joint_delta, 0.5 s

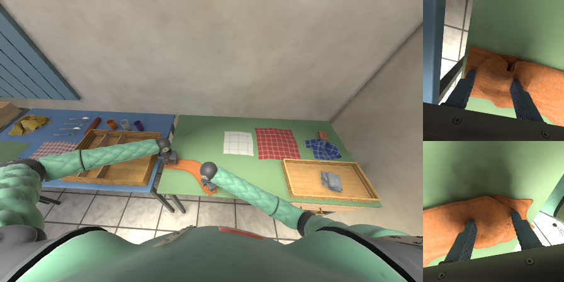R joints 13 23 -59 114 23 -99 121, 449 16 816, 1 0 -100, -85 -53 -1, 54. L joints 46 53 -84 106 55 -70 57, 604 275 816, 0 -1 -100, -2 -100 1, 54. Torso joints 916. Base. Head 0 52. Camera 136 4 1668, 61 0 -79, 0 -100 0

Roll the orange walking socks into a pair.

R499502502510501491502500 L502507503507503495499500 B500500500
